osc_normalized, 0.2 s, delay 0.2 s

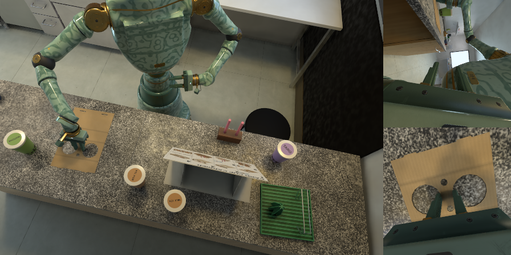R 460 -496 874, 25 -12 -96, -45 -90 0, 27. L 223 42 913, -14 -99 0, -34 5 94, 40. Base. Camera 1026 -148 2052, -40 17 -90, 30 95 5

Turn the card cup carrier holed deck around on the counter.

[0.001, 0.001, 0.009, 0.000, 0.000, 0.000, 0.99, 0.000, 0.000, 0.000, 0.000, 0.000, 0.000, 0.27, 0.000, 0.000, 0.000]
